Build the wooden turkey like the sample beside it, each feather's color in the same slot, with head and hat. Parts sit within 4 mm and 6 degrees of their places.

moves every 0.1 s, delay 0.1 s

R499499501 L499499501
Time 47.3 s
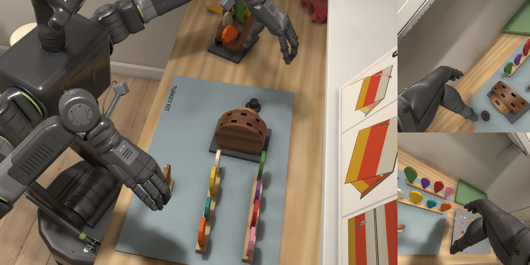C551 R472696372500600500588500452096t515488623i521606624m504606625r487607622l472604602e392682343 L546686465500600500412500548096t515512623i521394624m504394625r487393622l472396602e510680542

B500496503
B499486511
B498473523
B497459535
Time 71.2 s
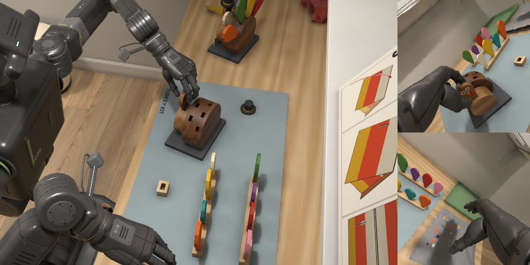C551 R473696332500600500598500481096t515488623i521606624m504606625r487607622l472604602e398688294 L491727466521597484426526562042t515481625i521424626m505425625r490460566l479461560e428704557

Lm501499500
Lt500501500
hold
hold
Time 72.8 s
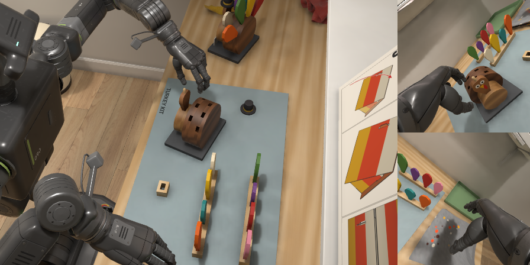C551 R473696332500600500598500481096t515488623i521606624m504606625r487607622l472604602e398688294 L499726476518598487425522562055t515488625i523418625m506418626r490460566l479461560e427704558

L555522516505501506500
L555520511505500505500
L554521509505500505500
L552523508505500505500
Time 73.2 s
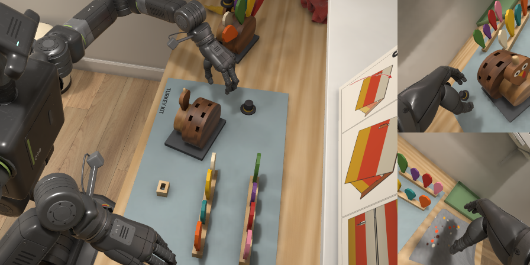C551 R473696332500600500598500481096t515488623i521606624m504606625r487607622l472604602e398688294 L521735483508599493424511565055t515488625i523418625m506418626r490460566l479461560e440705552

L548525507505501505500
L538526506504500504500
L523523504e518504484
L510516502501500500500
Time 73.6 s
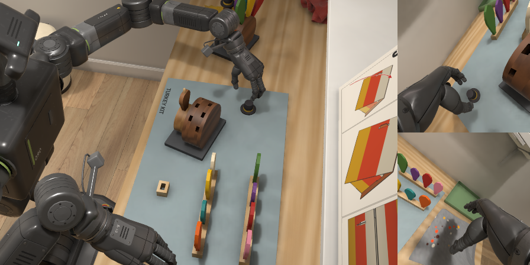C551 R474696332500600500598500481096t515488623i521606624m504606625r487607622l472604602e398688294 L540746486500600499425501566055t515488625i523418625m506418626r490460566l479461560e455708540

hold
hold
hold
hold
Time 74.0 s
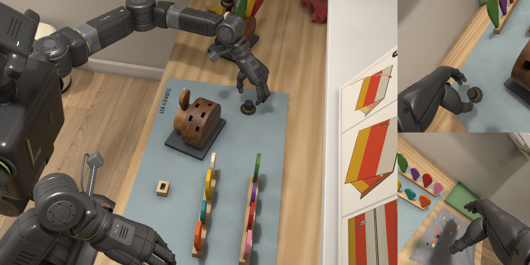C551 R473696332500600500598500481096t515488623i521606624m504606625r487607622l472604602e398688294 L543750487500600500425500566055t515488625i523418625m506418626r490460566l479461560e457709539

L499499500
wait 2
L499506500
L499513500
L499518500
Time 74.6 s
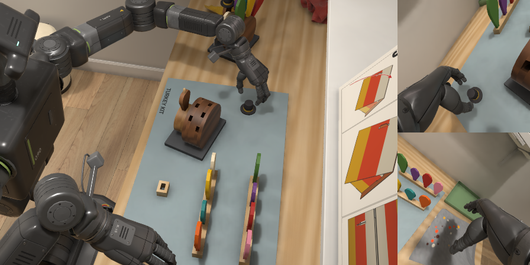C551 R473696332500600500598500481096t515488623i521606624m504606625r487607622l472604602e398688294 L542752487500600500425500566055t515488625i523418625m506418626r490460566l479461560e457710539

L499518500
L499517500
L499513500
L499507500500499500500
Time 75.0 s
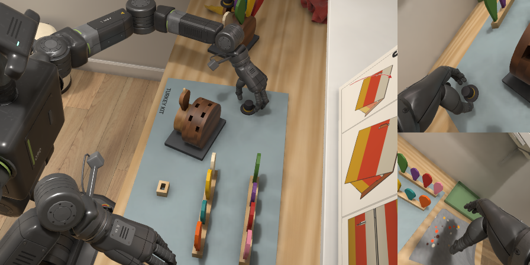C551 R473696332500600500598500481096t515488623i521606624m504606625r487607622l472604602e398688294 L543759487500600500425500566055t515488625i523418625m506418626r490460566l479461560e456712539

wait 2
L499499500
hold
L499499499
hold
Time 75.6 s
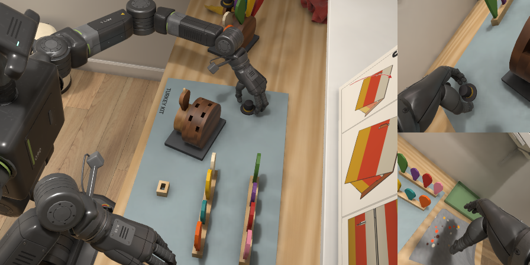C551 R473696332500600500598500481096t515488623i521606624m504606625r487607622l472604602e398688294 L543761487500600500424500565055t515488625i523418625m506418626r490460566l479461560e456713539

hold
hold
L500499500t501494500i498508501m498506500
Lt502485500i498509501m497510501
Li498509500m498510500
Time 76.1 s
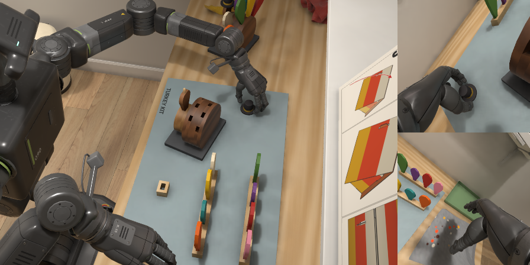C551 R473696332500600500598500481096t515488623i521606624m504606625r487607622l472604602e398688294 L543761487500600500424500565048t515485625i522423626m505422626r490460566l479461560e456713539

Li499509500m500510500
hold
hold
Lt500498499i500504499m500501499
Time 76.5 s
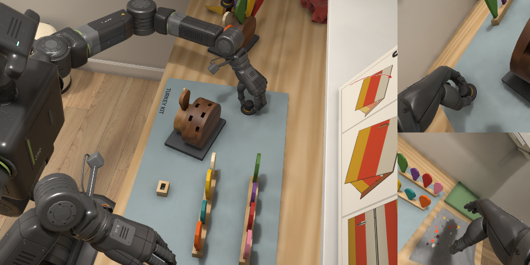C551 R473696332500600500598500481096t515488623i521606624m504606625r487607622l472604602e398688294 L543761487500600500424500565027t517474625i521432626m504433626r490460566l479461560e456713539

Lt500496499i500506498
Lt500495499i500507498
Lt500493498i500507497
Lt500492498i500506498
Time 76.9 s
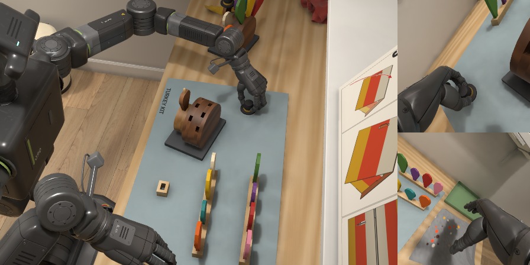C551 R473696332500600500598500481096t515488623i521606624m504606625r487607622l472604602e398688294 L543761487500600500424500565025t516474625i521434625m504434625r490460566l479461560e456713539

Lt500491498
hold
L499496500
L499491500
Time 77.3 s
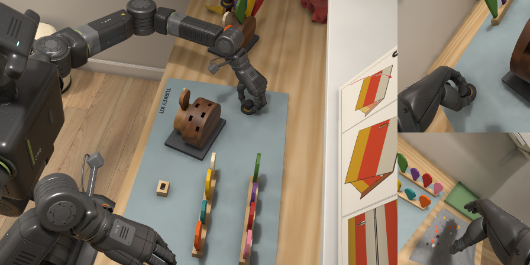C551 R473696332500600500598500481096t515488623i521606624m504606625r487607622l472604602e398688294 L543761487500600500424500565025t515473624i521434625m504433625r490460566l479461560e456713539

L498482499
L496472498
L490462496
L482454493e494482507
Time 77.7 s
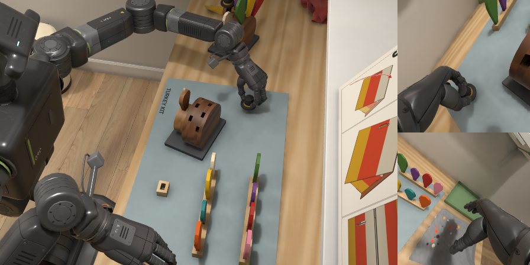C551 R473696332500600500598500481096t515488623i521606624m504606625r487607622l472604602e398688294 L541751486500600500424500565024t515473624i521434625m504433625r490460566l479461560e456710540

L474451490
L469453487
L465456485
L461459483
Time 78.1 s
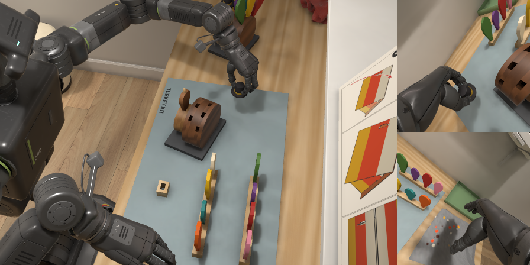C551 R473696332500600500598500481096t515488623i521606624m504606625r487607622l472604602e398688294 L529732481500600500424500565024t515473624i521434625m504433625r490460566l479461560e452703543

L459462483
L457464482
L456467482
L455469481e494488504
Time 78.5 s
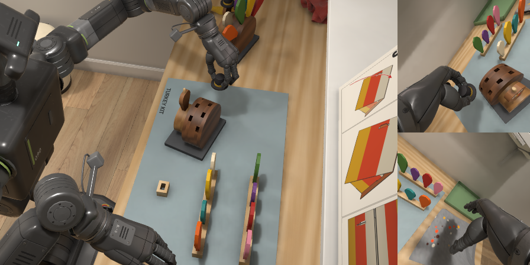C551 R473696332500600500598500481096t515488623i521606624m504606625r487607622l472604602e398688294 L515720475501600500424500565024t515473624i521434625m504433625r490460566l479461560e449700545

L455473480e496488502
L456477481e498489500
L462484484e499491499
L472493488
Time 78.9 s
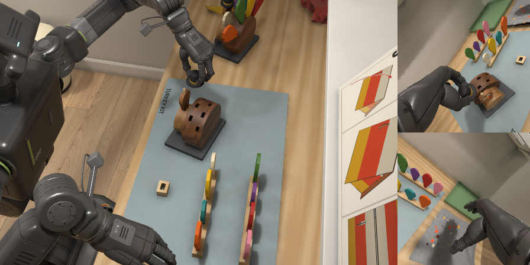C551 R473696332500600500598500481096t515488623i521606624m504606625r487607622l472604602e398688294 L496709466501600500424500565024t515473624i521434625m504433625r490460566l479461560e447695546

L484502493
L493507497
L498508500
hold
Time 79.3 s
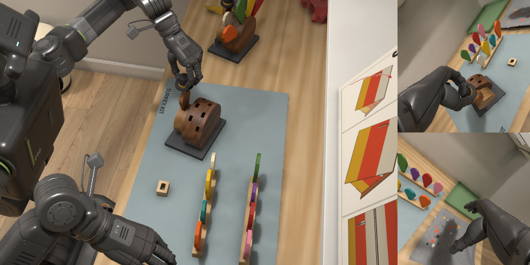C551 R473696332500600500598500481096t515488623i521606624m504606625r487607622l472604602e398688294 L492711464500600500424500565024t515473624i521434625m504433625r490460566l479461560e447695547

hold
hold
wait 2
L498504501501500499500
L498508501501500498500
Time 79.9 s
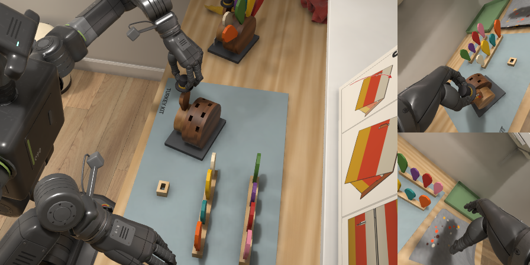C551 R473696332500600500598500481096t515488623i521606624m504606625r487607622l472604602e398688294 L492712465500600500424500565024t515473624i521434625m504433625r490460566l479461560e446696547

L498509501
L499507501
L499507501
L499508500
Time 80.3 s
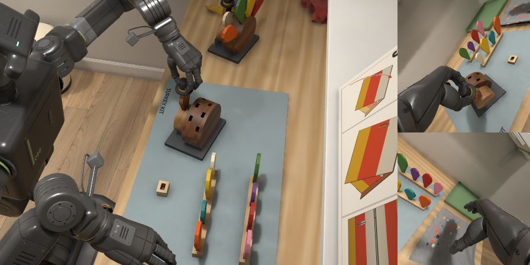C551 R473696332500600500598500481096t515488623i521606624m504606625r487607622l472604602e398688294 L491716465502600501424501565024t515473624i521434625m504433625r490460566l479461560e445697548

L499507500
L499506500
hold
L499501500
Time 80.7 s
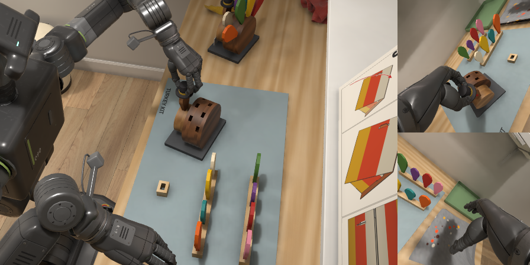C551 R473696332500600500598500481096t515488623i521606624m504606625r487607622l472604602e398688294 L491718465501600501424501565024t515473624i521434625m504433625r490460566l479461560e445698549

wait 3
Lt499500500i500500501
Lt499500500i500500501
Lt500501500i500500499m500499500
Li500499499m500498500
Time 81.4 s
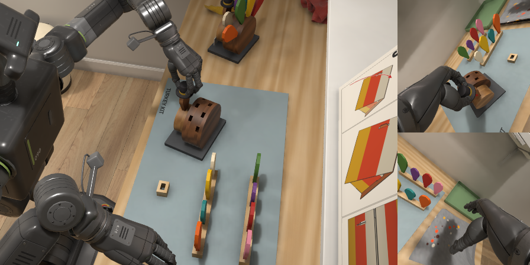C551 R473696332500600500598500481096t515488623i521606624m504606625r487607622l472604602e398688294 L491719465501600501424501565025t515474624i522433626m504433625r490460566l479461560e445698549

L499498500
L499497500
L499494500
L499489501
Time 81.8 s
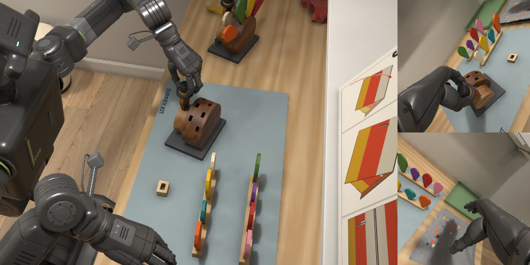C551 R473696332500600500598500481096t515488623i521606624m504606625r487607622l472604602e398688294 L491718465501600501424501565027t515474624i522432625m504431625r490460566l479461560e445698549

L500484499
L503482492500499500500
L507483482499498500500
L513486468498494501500
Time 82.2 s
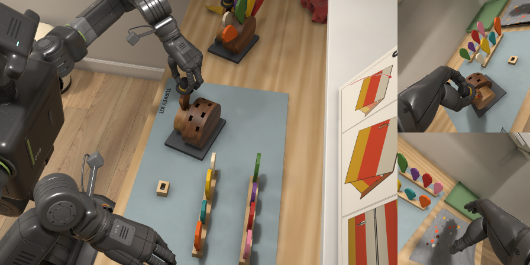C551 R473696332500600500598500481096t515488623i521606624m504606625r487607622l472604602e398688294 L492713463501600501424501564027t515474624i522432625m504431625r490460566l479461560e449695545

L519490457497490502500e535483464
L522498450497487502500
L522505449497486502500
L521514451496486502500
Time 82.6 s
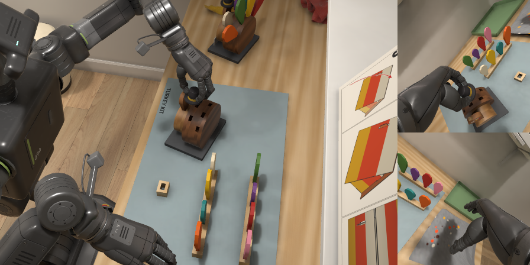C551 R474696332500600500598500481096t515488623i521606624m504606625r487607622l472604602e398688294 L500710445499600497415500553027t515474624i522432625m504431625r490460566l479461560e464690529

L521522453496486502500
L518532459495486501500
L515540466495487501500e517514471
L511548475495487501500e512518480
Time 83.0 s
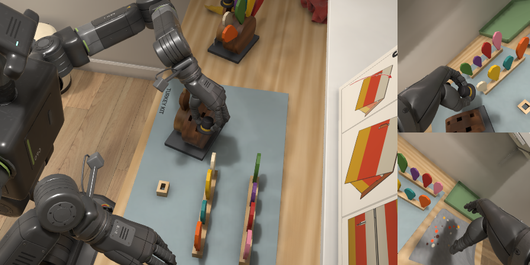C551 R473696332500600500598500481096t515488623i521606624m504606625r487607622l472604602e398688294 L508720426497600491406500535027t515474624i522432625m504431625r490460566l479461560e473693514

L508551483496487501500
L503545492497490500500
L500538497498494500500
R501499501 L500499501500501500500t502497500i500497502
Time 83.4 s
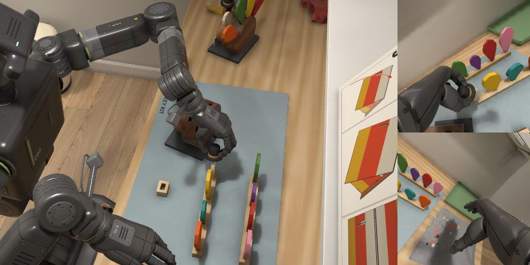C551 R473695332500600500598500481096t515488623i521606624m504606625r487607622l472604602e398688294 L512733420499599484402502521030t514477624i522435623m504431625r490460566l479461560e475698510

L503501500501500501500
R505500499 Lt502498500i499498502
Lt500501500i501500500
Li501501500m501499501
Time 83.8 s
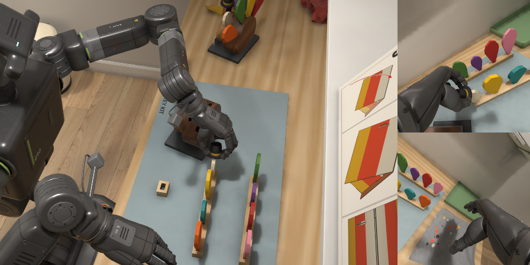C551 R474696332499600500598501481096t515488623i521606624m504606625r487607622l472604602e398688294 L513734419500599483402503519029t514476624i521431626m504432625r490460566l479461560e475699510

Lt502500500
Li500501499
Lm500499500
Lt501497500m499505500
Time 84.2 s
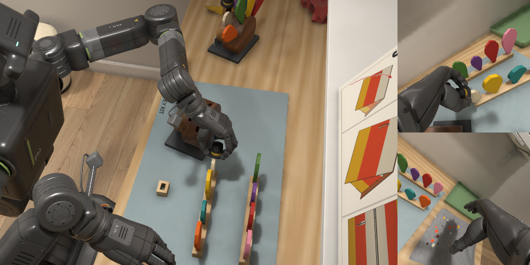C551 R473695332500600500598500481096t515488623i521606624m504606625r487607622l472604602e398688294 L513734419500599483402503519030t515476624i522431625m505431625r490460566l479461560e475699510

Lt501491500i500501500m498509500
Lt502487500m498508501
Lt502484499m499509500
Lt501485498m501510498
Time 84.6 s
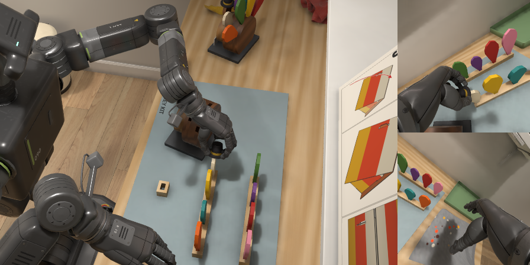C551 R473695332500600500598500481096t515488623i521606624m504606625r487607622l472604602e398688294 L513733419500599483402504519022t517471625i522433625m502434627r490460566l479461560e475699510

L498501501m502511495
Lt500491496m503508496
hold
hold
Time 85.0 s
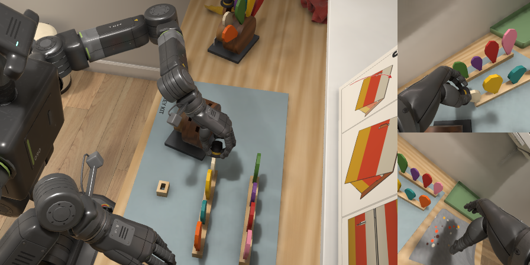C551 R473695332500600500598500481096t515488623i521606624m504606625r487607622l472604602e398688294 L513733420500599483402503519020t517469626i522433625m503435626r490460566l479461560e475699510

hold
hold
Lt498504500i499488500m500490500
Lt497505500i498485501
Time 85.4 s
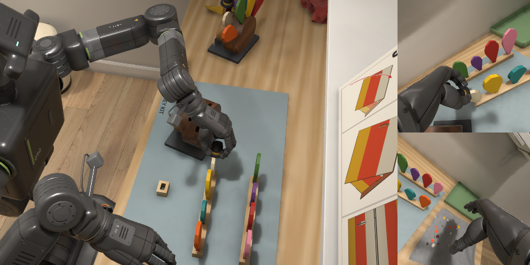C551 R473695332500600500598500481096t515488623i521606624m504606625r487607622l472604602e398688294 L513733419500599483402503519023t517469624i522430625m505433626r490460566l479461560e475699510

Lt497508501i499485501m501489501
Lt498505501i500489500m501487501
Lt501499500m500489500
Lt502496500m499490499
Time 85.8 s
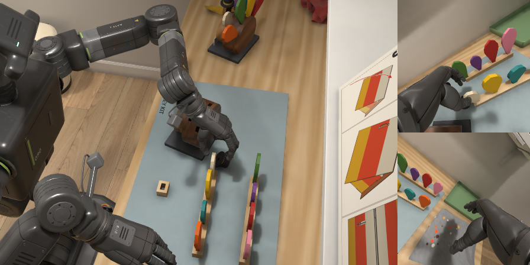C551 R473696332500600500598500481096t515488623i521606624m504606625r487607622l472604602e398688294 L513734419500599484402503519045t514476625i521414626m506419627r490460566l479461560e475699510

Lm499495499
Lt501498500m499498499
hold
hold
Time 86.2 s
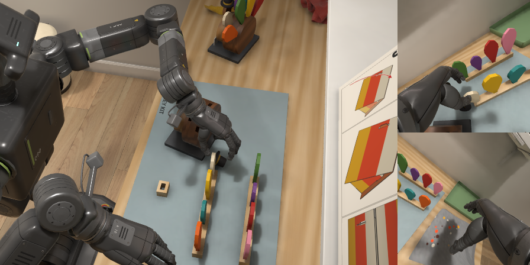C551 R473695332500600500598500481096t515488623i521606624m504606625r487607622l472604602e398688294 L513734419500599484402503520045t516472625i521412625m504412626r490460566l479461560e475699510

hold
hold
L500499502
L500499503
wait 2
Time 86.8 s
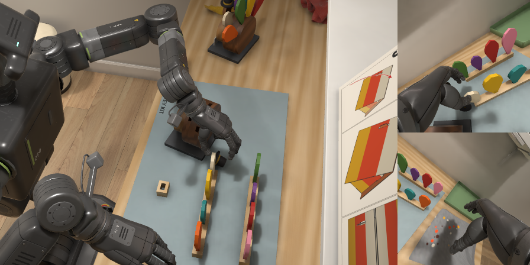C551 R473695332500600500598500481096t515488623i521606624m504606625r487607622l472604602e398688294 L513734420500599484402503519045t516472625i521412625m504412626r490460566l479461560e475699511

hold
L497508500500500501500t499504500i502505500m502505500
L495517500500500502500i502511500m502511500e500505500
L495522501501500503500i502512500m502512500
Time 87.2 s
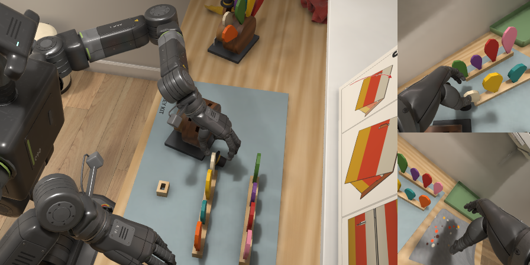C551 R473695332500600500598500481096t515488623i521606624m504606625r487607622l472604602e398688294 L512736420499599484402502519044t516474625i523415625m505415626r490460566l479461560e475699511

L497520502i501512500m501512500
L499519501t500497499i500501500m500501499
L499516501t501486496i499504499m500505498r500499498l500500498
L499509501t500501500i500504500m500504500r500499500l500501500
